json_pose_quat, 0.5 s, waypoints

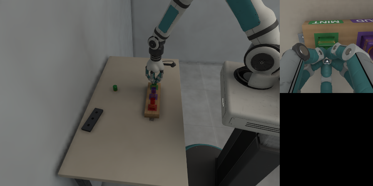R 488 -152 90, 0 0 -100, 72 70 0, 10, tips 0 -11 145, 11 -4 145, 8 11 145, -8 11 146, -12 -3 146. Base. Camera 322 670 771, 22 -69 -68, -96 -29 -2
{"arm": {"position": [0.488, -0.152, 0.090], "rotation": [0.000, 0.390, 0.921, 0.001], "gripper": 0.010, "thumb": [0.000, -0.011, 0.145], "index": [0.011, -0.004, 0.145], "middle": [0.008, 0.011, 0.145], "ring": [-0.008, 0.011, 0.146], "little": [-0.012, -0.003, 0.146]}, "base": [0.000, 0.000, 0.000]}

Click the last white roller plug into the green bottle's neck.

{"arm": {"position": [0.489, -0.152, 0.097], "rotation": [-0.002, 0.390, 0.921, 0.000], "gripper": 0.019, "thumb": [0.000, 0.011, 0.128], "index": [-0.021, 0.007, 0.118], "middle": [-0.012, -0.016, 0.119], "ring": [0.012, -0.017, 0.119], "little": [0.021, 0.007, 0.118]}}
